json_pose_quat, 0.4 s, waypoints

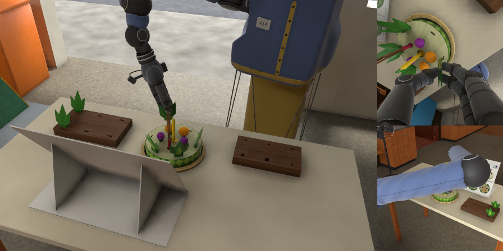R 695 -179 922, -6 37 -93, -66 -71 -25, 0, tips 0 -12 176, 15 10 178, -15 9 178. Base. Camera 1451 359 1542, -69 -41 -60, -52 85 2
{"arm": {"position": [0.695, -0.179, 0.922], "rotation": [0.167, -0.921, 0.339, 0.092], "gripper": 0.000, "thumb": [0.000, -0.012, 0.176], "index": [0.015, 0.010, 0.178], "middle": [-0.015, 0.009, 0.178]}, "base": [0.000, 0.000, 0.000]}

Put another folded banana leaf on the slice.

{"arm": {"position": [0.693, -0.176, 0.919], "rotation": [0.159, -0.921, 0.342, 0.100], "thumb": [0.000, 0.003, 0.169], "index": [0.015, -0.005, 0.171], "middle": [-0.015, -0.003, 0.173]}, "base": [0.000, 0.000, 0.001]}
